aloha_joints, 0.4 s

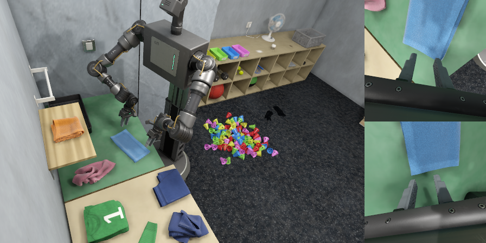R joints 51 22 -114 109 -58 -65 75, 323 -145 837, 31 1 -95, 95 7 31, 34. L joints 51 18 -125 109 -27 -79 63, 329 115 841, 51 -5 -86, -86 -4 -51, 35. Torso joints 935. Base. Camera 1062 803 2058, -61 -39 -69, -64 75 15
[0.893, 0.321, -2.186, 1.908, -0.479, -1.387, 1.099, 0.32, 0.887, 0.376, -1.983, 1.899, -1.012, -1.126, 1.315, 0.31, 0.935, 0.000, 0.000, 0.000]

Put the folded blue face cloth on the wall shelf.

[0.805, 0.404, -1.907, 1.900, -0.619, -1.252, 1.151, 0.36, 0.998, 0.373, -2.041, 1.843, -0.856, -0.920, 0.964, 0.38, 0.936, 0.000, 0.000, 0.000]
